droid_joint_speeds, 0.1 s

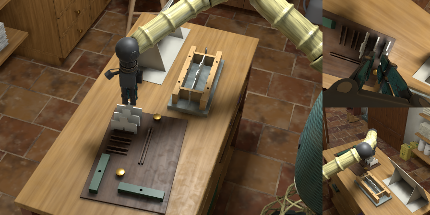R joints 120 19 56 84 122 72 42, 829 -19 141, 0 0 -100, 17 -99 0, 18. Torso joints 526. Camera 344 1178 1415, 20 -67 -72, -95 -31 2

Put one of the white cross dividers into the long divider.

[-0.07, -0.10, -0.04, -0.08, -0.02, -0.06, 0.17, 0.84, 0.001]
